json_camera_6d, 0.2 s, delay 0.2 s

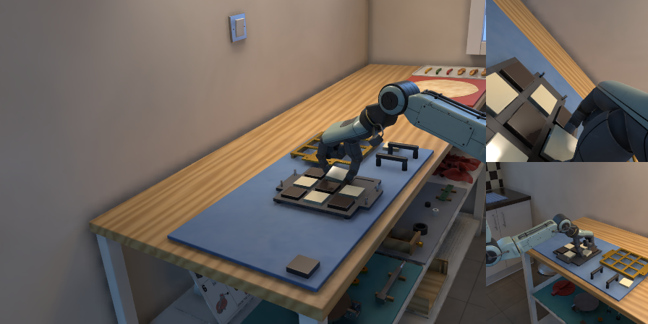R 243 22 1195, 7 80 59, -84 -28 47, 27, tips 20 24 148, 20 87 150, 8 54 78, -13 51 69. Camera 559, -9 -92 -39
{"arm": {"position": [0.243, 0.022, 1.195], "rotation": [-0.543, 0.529, -0.652, -0.837, -0.276, 0.473], "gripper": 0.027, "thumb": [0.020, 0.024, 0.148], "index": [0.020, 0.087, 0.150], "middle": [0.008, 0.054, 0.078], "ring": [-0.013, 0.051, 0.069]}}

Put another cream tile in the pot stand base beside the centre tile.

{"arm": {"position": [0.244, 0.025, 1.192], "rotation": [-0.543, 0.529, -0.652, -0.837, -0.276, 0.473], "gripper": 0.012, "thumb": [0.020, 0.029, 0.148], "index": [0.020, 0.081, 0.148], "middle": [0.008, 0.054, 0.078], "ring": [-0.013, 0.051, 0.069]}}
